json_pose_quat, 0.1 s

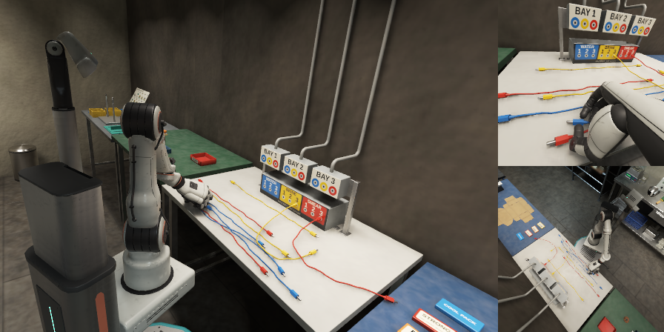R 508 172 -1, 37 28 -88, 60 -80 0, 7, tips 26 46 154, 25 88 157, 9 61 106, -14 57 94, -30 55 84. Base. Camera -457 -654 686, 81 47 -35, 52 -85 9
{"arm": {"position": [0.508, 0.172, -0.001], "rotation": [0.078, -0.920, -0.309, -0.228], "gripper": 0.007, "thumb": [0.026, 0.046, 0.154], "index": [0.025, 0.088, 0.157], "middle": [0.009, 0.061, 0.106], "ring": [-0.014, 0.057, 0.094], "little": [-0.030, 0.055, 0.084]}, "base": [0.000, 0.000, 0.000]}

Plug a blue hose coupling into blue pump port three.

{"arm": {"position": [0.497, 0.158, -0.007], "rotation": [0.075, -0.921, -0.309, -0.226], "gripper": 0.002, "thumb": [0.024, 0.049, 0.155], "index": [0.025, 0.083, 0.157], "middle": [0.009, 0.061, 0.105]}}
